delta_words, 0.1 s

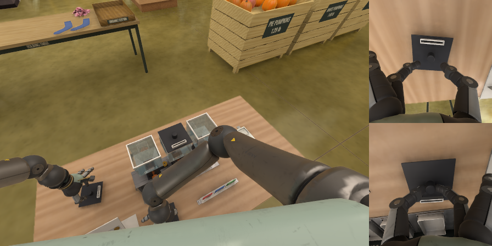R -84 833 74, 0 100 1, -93 0 -36, 17, tips 0 -18 145, 23 100 131, 0 16 146, -23 100 131. L -481 795 180, 0 100 1, 22 1 -98, 41, tips 0 30 145, 23 -103 129, 0 -29 147, -23 -103 129. Base. Camera 865, 0 80 60, 100 0 0

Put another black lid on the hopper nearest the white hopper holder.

R up 21 ccw 3 close 16t500512495i500494505m500481492r500494505 L right 0 open 1t500500500i500501501m500500500r500501500 B500500500
